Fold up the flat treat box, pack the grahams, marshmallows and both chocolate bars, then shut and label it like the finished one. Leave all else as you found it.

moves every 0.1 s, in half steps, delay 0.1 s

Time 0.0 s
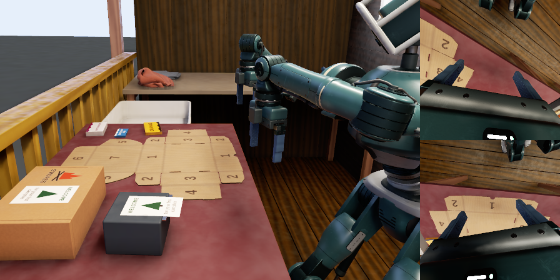C519 R533573551500600500537500407110e573551607 L536582463500600500536500407110e576537401

hold
R500496500 L500496500
R500484500e500484500 L500484500e500484500
R500468500e502466500 L500468500e500468500
R500456500e500458500 L500456500e500456500
R500448500e498458498 L500448500e500454502
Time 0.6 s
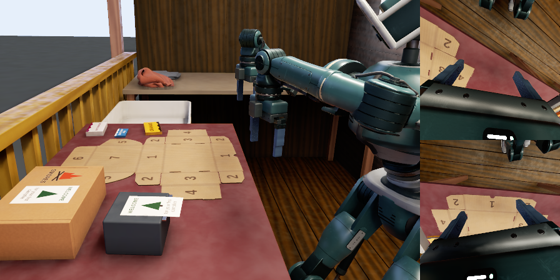C519 R533568551500600500537500407110e572548607 L536577463500600500536500407110e576534401

R500448500e498456500 L500448500e500452502
R500452500e500454500 L500452500e500452500
R500456500e502456500 L500456500e500454500
R500456500e500456500 L500456500e500456500
R500456500e500456500 L500456500e500456500
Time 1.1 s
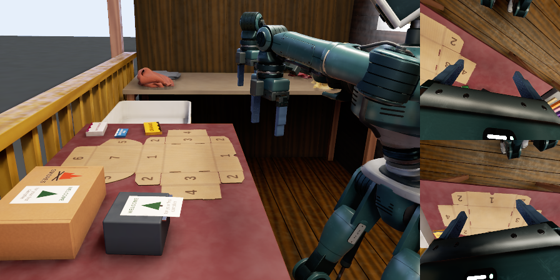C519 R533555552500600500537500407110e572536606 L536564463500600500536500407110e576521401

R500454500e502456500 L500456500e500456500
R500460500e500458500 L500460500e500456500
R500472500e506458504 L500472500e500464498
R500488500 L500488500
hold
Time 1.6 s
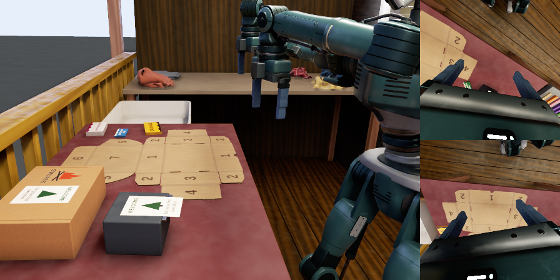C519 R533545551500600500536500407110e572524607 L536554463500600500536500407110e576510401

R500500500
hold
hold
hold
B501498499
B502495498
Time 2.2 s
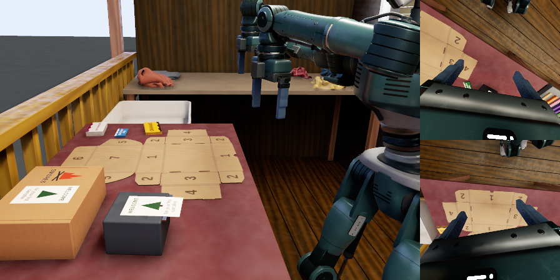C519 R533545551500600500537500407110e573523607 L536554463500600500536500407110e576509401

B503491496
B504487494
B505483493
B507479491
B508476490
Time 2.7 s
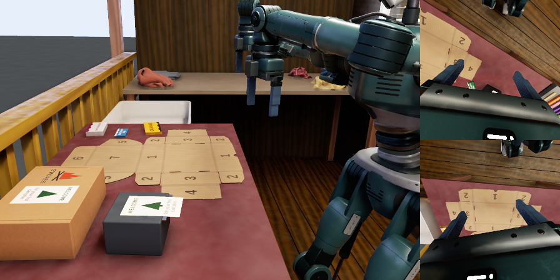C519 R531545557500600500535500406110e571523612 L532554469500600500535500406110e571509406

B509473488
B510470487
B511467486
B511465486
B511464485
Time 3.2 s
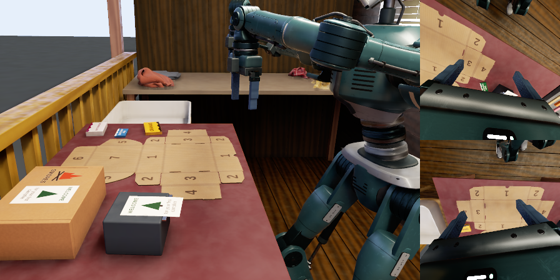C519 R524545575500600500531500405110e567523627 L521554486500600500530500405110e558509422

B512463484
B513462483
B513461483
B512461483
B512461483
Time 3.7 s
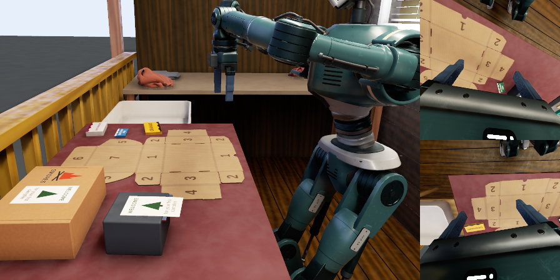C519 R516545598500600500525500403110e562523648 L508554510500600500525500403110e541509443

B512462484
B512463485
B512465485
B511467485
B510469486
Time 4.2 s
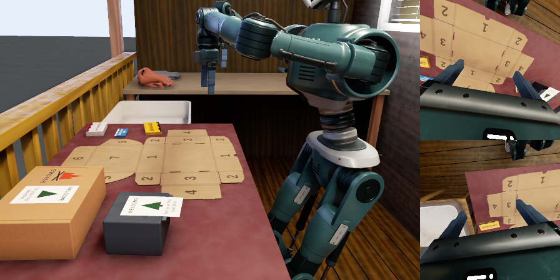C519 R510545622500600500519500402110e559523669 L497554534500600500519500402110e525509466

B509471488
B508474490
B507478491
B506482492
B505486493
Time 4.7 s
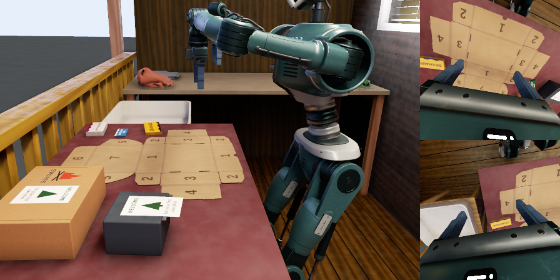C519 R506545640500600500515500401110e557523684 L489554553500600500514500401110e515509483

B504489495
B502493497
hold
hold
hold
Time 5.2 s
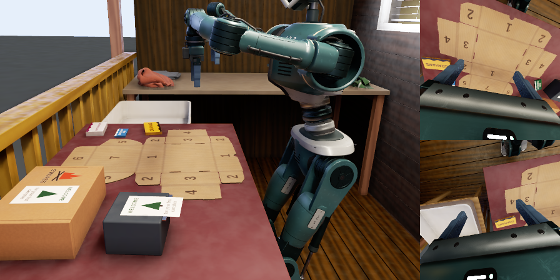C519 R505545646500600500513500401110e557523690 L487554559500600500513500401110e511509489

hold
hold
hold
hold
hold
L502500504502498498500
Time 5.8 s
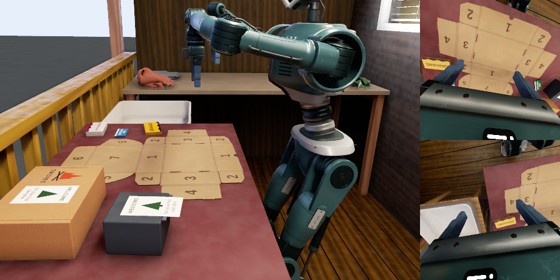C519 R506545645500600500513500401110e557523690 L487554559500600500513500401110e512509489

L507502512506496496500
L509504519512494493500e500500498
L514504527517492491500e502498494
L518502535521488486500e501502492
L523500542525484482500e500506494
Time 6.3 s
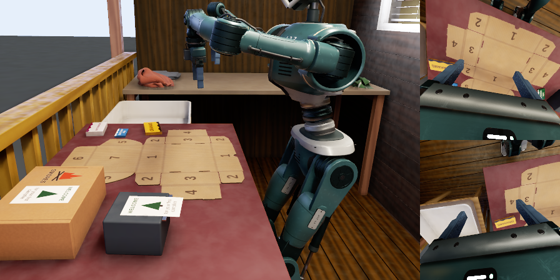C519 R506545645500600500513500401110e557523690 L490555564506599510519509402110e511510489

L525496548529480478500e500506494
L528492556534476474500e499508492
L526482562538472467500e501506490
L525472566540466463500e501506488
L517462569539462459500e501506490
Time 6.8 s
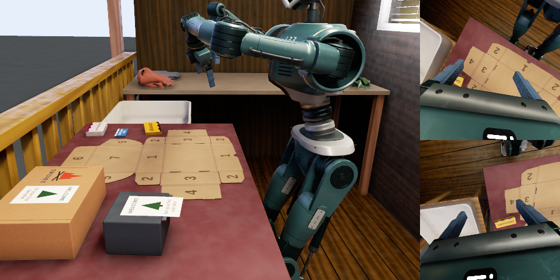C519 R506545645500600500513500401110e557523690 L497552579523588542544529415110e512511487

L511452569541456453500e501506488
L497440568542450447500e501512486
L482430563544446441500e501512486
L462426555544442437500e501512486
L439424542541438431500e501512486
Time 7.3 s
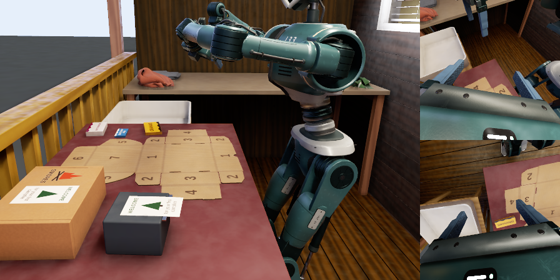C519 R506545645500600500513500401110e557523690 L496537596528550582587521456110e512513484

L420428528541436425500e501512486
L399438511541432421500e503516482
L379454492538430417500e503512484
L366474473538428413500e505512482
L360500452536426411500
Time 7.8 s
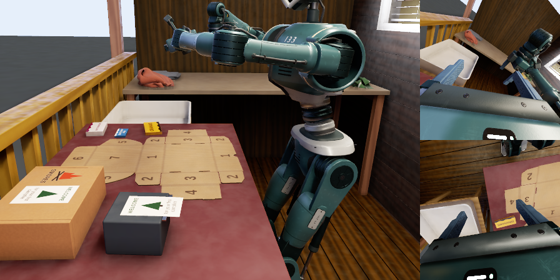C519 R506545645500600500513500401110e557523690 L470522600489508599589457513110e512516480

L361528432534424409500
L368556413532424408500
L383582400528424408500e505510484
L404604386526422410500e505512484
L420614363528420410500
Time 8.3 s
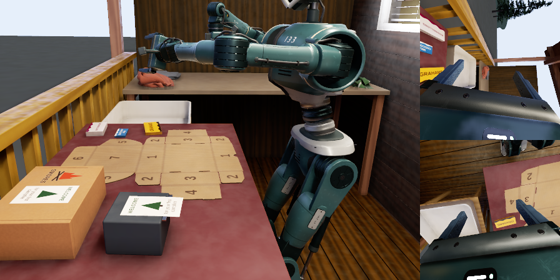C519 R506545645500600500513500401110e557523690 L436535578433517572507405529110e513519476

L431608338534416411500e508502475
L448600325538414415500e512498469
L474596329539414421500e514494469
L503592339535414427500e514498469
L524586356533418431500e514500471
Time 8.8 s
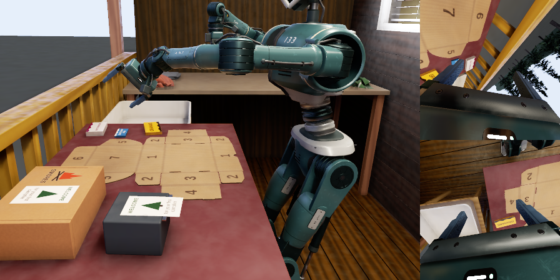C519 R506545645500600500513500401110e557524690 L423563535425561526434431472110e516520469

L541576373532422436500e512498475
L554568390528426440500e512496477
L560552410524432446500e514496477
L563542425523438450500e513500479
L564534441521444454500e509500483
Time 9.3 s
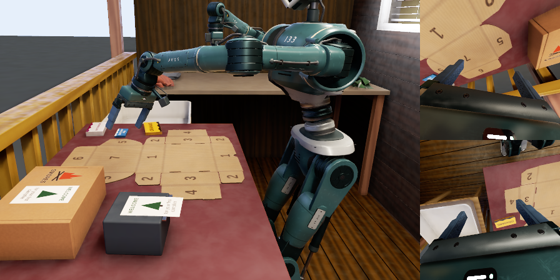C519 R506545645500600500513500401110e557523690 L436581505459591504450481415110e520520461

L561526452517452459500e511498483
L555516462513458463500e509496487
L548510473512464467500e509498489
L541506479510470473500e505500492
L533504484509476479500
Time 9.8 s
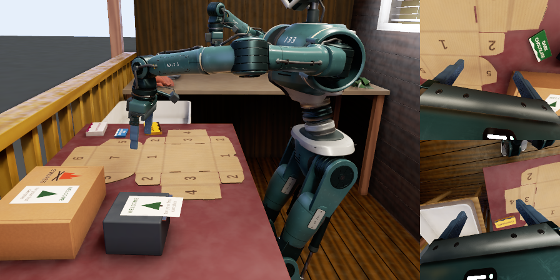C519 R506545646500600500513500401110e557523690 L451586494490599507487506401110e522519457

L525502488505484484500
L516500495503490490500
L508500497502496494500
hold
L500500500500500500500
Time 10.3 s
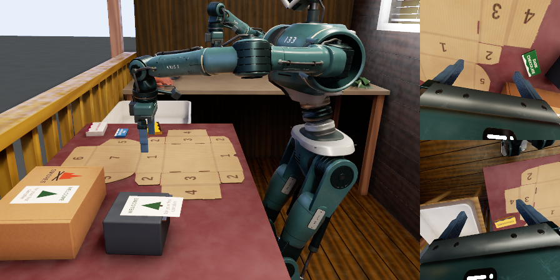C519 R506545646500600500513500401110e557524690 L456586491500599510499510401110e523520455

hold
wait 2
R500502496498502500500
R497502492496504498500
R497504484492506497500
R494508476490510497500
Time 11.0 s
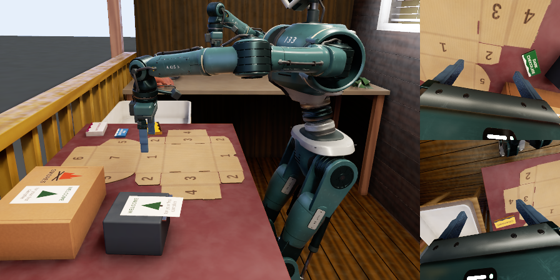C519 R505545644500600498511498401110e557524690 L456586492500599510500510401110e523520455

R494510470486514497500
R493508462481516493500
R493508456479520491500
R492508448477524490500
R492508442475528486500
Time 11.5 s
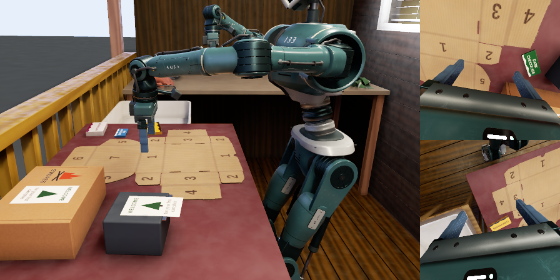C519 R504548635504598482495482402110e553525689 L456586492500599510499510401110e523520455

R492506436471532480500e480508495
R491502432470534476500e480504497
R493498428470538472500
R493494422468542466500
R492490420467544458500
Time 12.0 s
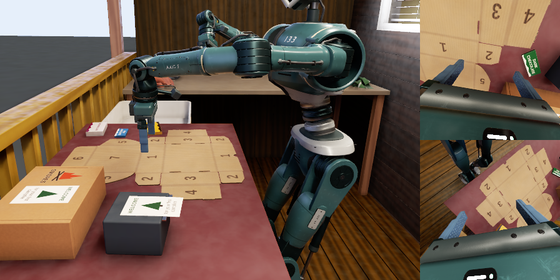C519 R502548616515587454459463417110e548527687 L456586492500599510499510401110e523520455

R490484418468546450500
R486478419468546444500e471512488
R484472419469548436500e473510488
R478468419471548430500e469512484
R474466422472548422500e471514484
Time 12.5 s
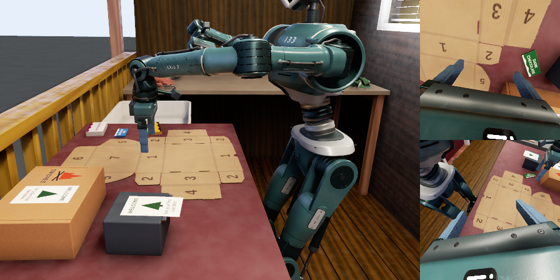C519 R498543595526558423414478455110e540532684 L456586492500599510499510401110e523520455

R465462424474548414500e471518482
R457460429473546406500e471520480
R445462432475544398500e468520478 L500502500
R431466437474542390500e466522474
R418472442472540384500e468524474
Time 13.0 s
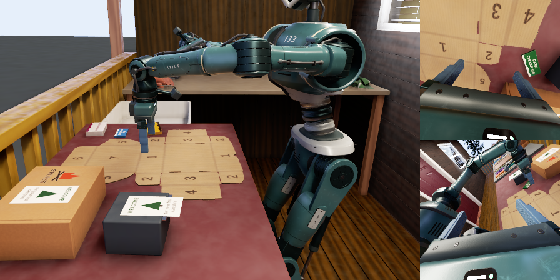C519 R486533575520515403415552491110e532536679 L456586492500599510499510401110e523520455

R404484449469540378500e470522474
R389498456469540372500e470526470
R377520465467540368500e472530468
R374546473465542366500
R377570485467544370500
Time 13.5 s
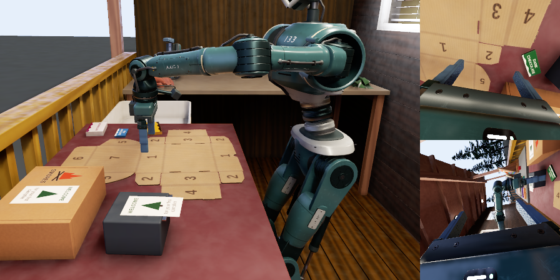C519 R458533563479484403512598481110e523543671 L456586492500599510499510401110e523520455

R387592494469544376500
R400610503472544384500
R416622510476546391500
R435626515485548401500
R453624519494546408500
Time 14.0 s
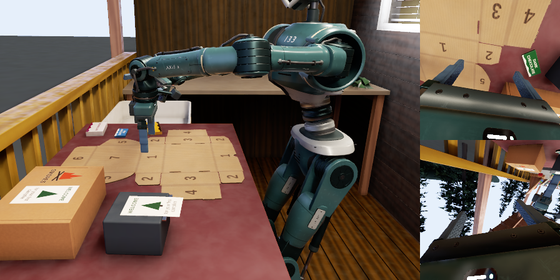C519 R431561563435510424574532441110e516549662 L456586492500599510499510401110e523520455

R468614526500542416500
R482602533509540423500
R497584538515536431500
R511566539520530438500
R519550541520526444500e477464480
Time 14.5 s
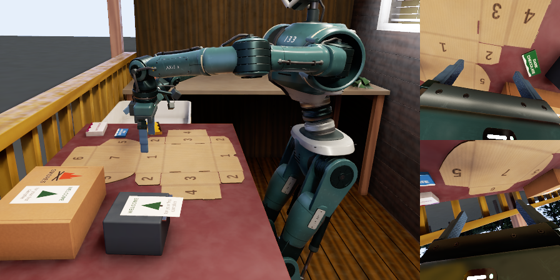C519 R426588571437561452553488416110e509545655 L456586492500599510499510401110e523520455

R525534542520522448500e477458480
R529518540521518452500e479454479
R535506538519514457500e483456483
R537498536517512459500e485460483
R536492532513510463500e487462485
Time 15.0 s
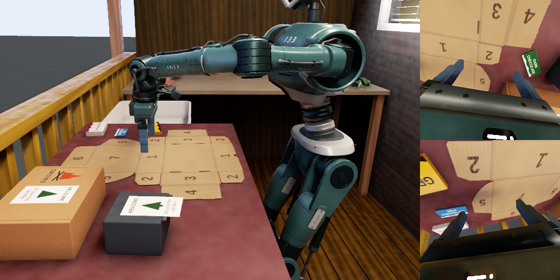C519 R434594581465590475531486406110e504535650 L456587492500599510499510401110e523520455

R536486526512508467500e491462489
R534482524512508471500e491468487
R531480520510506473500e493474490
R527480516506504477500e495478490 Le500500500
R523482514507504481500e498482494
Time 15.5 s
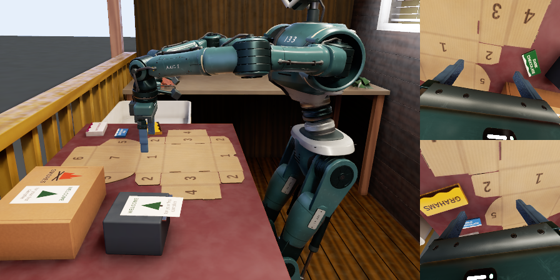C519 R443590588491599486520488403110e502526647 L456587492500599510499510401110e523520455

R519482511505504486500e498482494
R515488507503502488500e500486496
R508494505501500492500
R504496502502500496500
hold
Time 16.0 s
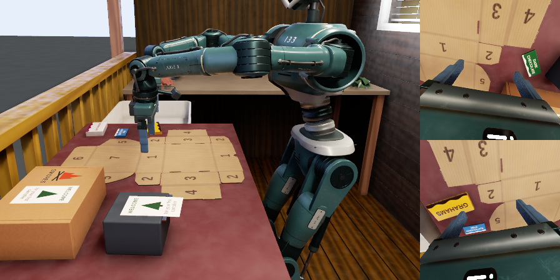C519 R447586590502599489517489402110e502522646 L456586492500599510499510401110e523520455

hold
hold
R500510500500500500495 L500512500500500500495
R500526500500500500480 L500526500500500500480
R498550500 L500548500
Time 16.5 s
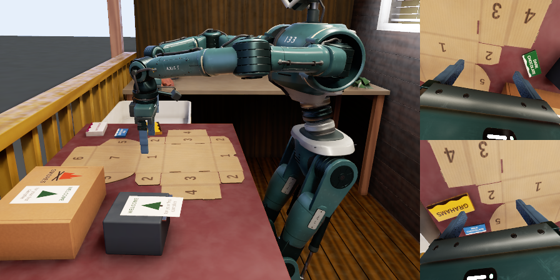C519 R447588590502599490517490402105e501522646 L456588492500599510499510401104e523520455

R498568500500500500474 L498568500500500500475
R500578500 L498578500
R498576500498502502487e497530492 L500576500500500500488e495530510
R500556500 L500556500e497524508
R500534500500500500500 L500534500e496516506
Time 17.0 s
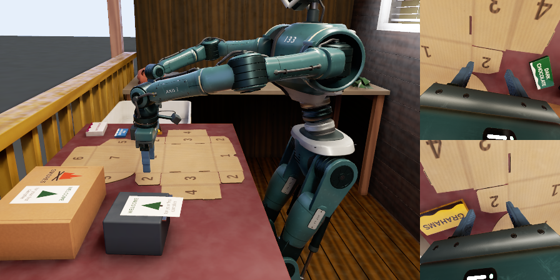C519 R447606590502599489516489402070e501530644 L456606491500599510499510401070e522528457

R500516500 L500516500
L500504500
hold
hold
R502516502 L500518498
R506534504 L500536498
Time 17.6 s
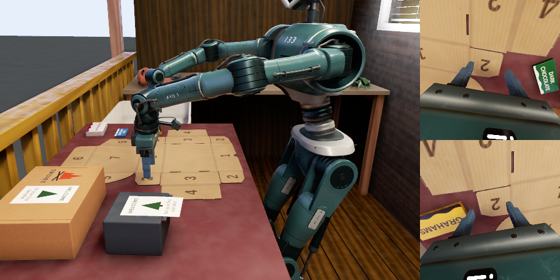C519 R447609590502599490517489402070e501532643 L456609492500599510499510401070e521531458

R506538502 L500540500
R500530500 L500530500
R500522500 L500522500
R500516500 L500516500
R500512500 L500512500
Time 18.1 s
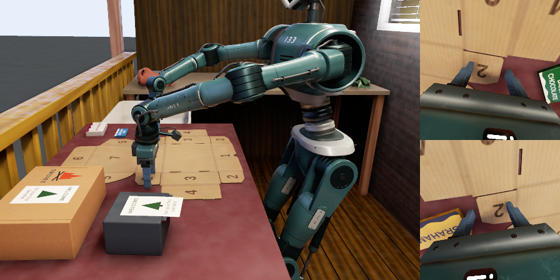C519 R448616590502599490516489402069e501536642 L456617491500599510499510401070e521535460

R500516500 L500516500
hold
L500516500
R500516500
hold
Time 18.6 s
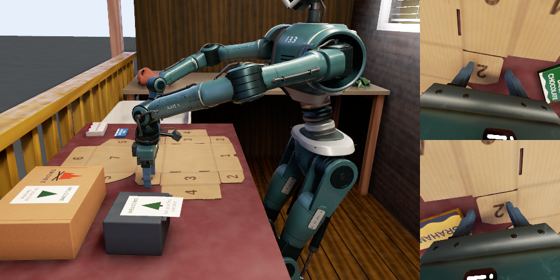C519 R448617590501600491516491402069e501537642 L456617491500600509499509400069e521535460

R500516498
R500510494 L499510508
R501506488 L499506514
R501504484 L499504518
R501504482 L497504520
R501504482 L497504518
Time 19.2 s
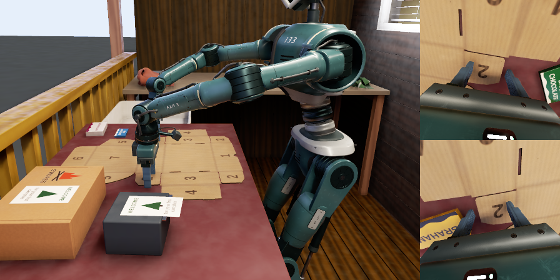C519 R448617590502600492516491402071e500537641 L456617493500600509500509400070e520535461

R501504484 L499504514
hold
R501504490
L501504508
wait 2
R501504488 L499504512
R501504486 L499504514
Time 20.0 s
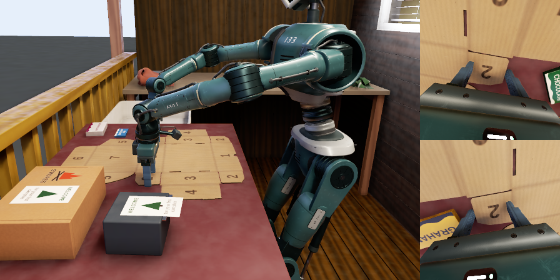C519 R448617588502600491516491402071e500537640 L456617494500600509499509400071e520535461

hold
R501504486
hold
hold
R503504486493498517500 L499504514505502516500
R503502486490498533500e515486543 L501502514504502532500e527482454
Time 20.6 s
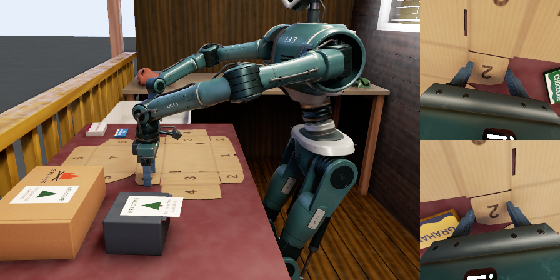C519 R448617588500600492515492402072e500537640 L456617494499600508500508400072e520536462

R503502486489496539500 L501502514505502540500
R503500484488498535500 L499502514505500538500
R499500484489512521500 L495500514506488524500
R495498482490524507500 L491498515507476510500
R497486480494518500500 L493486517506482502500
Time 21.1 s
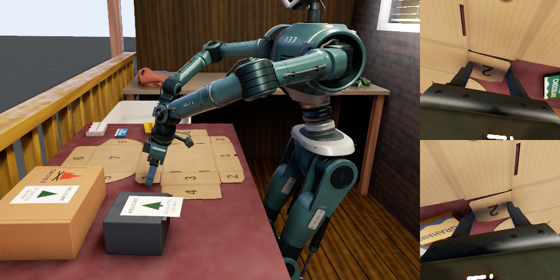C519 R448616587472595489511492401072e504534650 L455617495470595506505508400072e526532452

R501472480 L497472520504494500500
R504458474 L500458526
R506454468494498498500 L500454532506502500507
R507454459487494493507e496478494 L501454540514506495500e496480502
R509456451483490487500 L501458548519510491500
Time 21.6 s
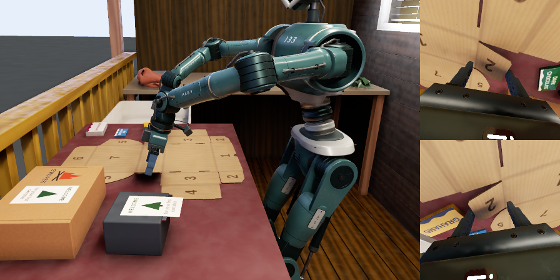C519 R447607585472595491505492400073e503531649 L454607497470595505511508401073e526528452

R508462445479488483500 L500464554525512486500
R508470449477488482500 L500470550525512484500
R514480445475490480510 L504478556527510484510
R518492439475494480500 L508490564529508484500
R512504439473496482491 L502504562531504486491
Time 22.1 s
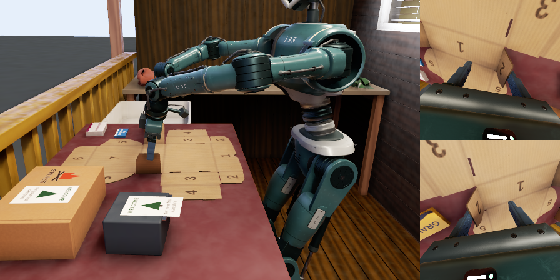C519 R450599571489595470511471405080e502530646 L455599511484595528504529404080e524528454

R502516448473496484480 L494516553529502488480
R501530460477498484500 L495530540525502488500
R504538472481500485500 L498538528521502488500e490536525
R504540476489500491500 L500540524512500493500
R502536478 L498536522
